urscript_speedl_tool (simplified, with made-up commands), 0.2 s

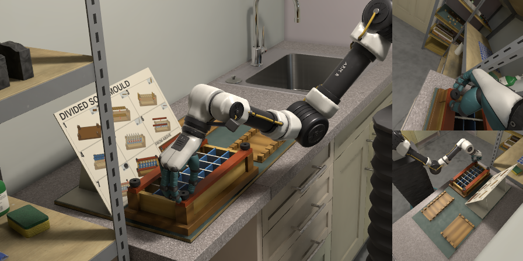R -70 705 1292, 0 100 2, -74 1 -68, 31, tips 15 24 124, 24 70 125, 6 70 126, -9 40 65, -22 39 59. Base. Camera 815, -2 39 92, 100 6 0

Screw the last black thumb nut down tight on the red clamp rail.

speedl(in_tool([0.002, 0.002, 0.000, -0.03, -0.01, -2.01]), a=5)
rq_move(173)
set_thumb([0.000, 0.000, 0.000])
set_index([0.000, 0.000, 0.000])
set_middle([0.000, 0.000, 0.000])
set_ring([0.000, 0.000, 0.000])
set_little([0.000, 0.000, 0.000])
set_base([0.000, 0.000, 0.00])
